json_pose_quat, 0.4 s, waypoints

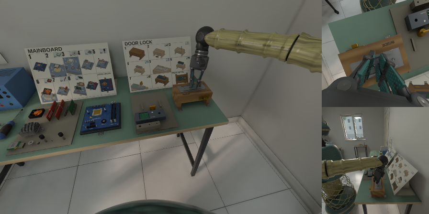R 795 -61 915, -25 6 -97, 23 97 1, 14. Camera 132 13 1343, 73 12 -68, 16 -99 0
{"arm": {"position": [0.795, -0.061, 0.915], "rotation": [0.131, -0.114, -0.985, -0.018], "gripper": 0.014}}

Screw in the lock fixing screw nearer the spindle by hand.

{"arm": {"position": [0.797, -0.072, 0.909], "rotation": [0.128, 0.272, -0.953, 0.034], "gripper": 0.000}}
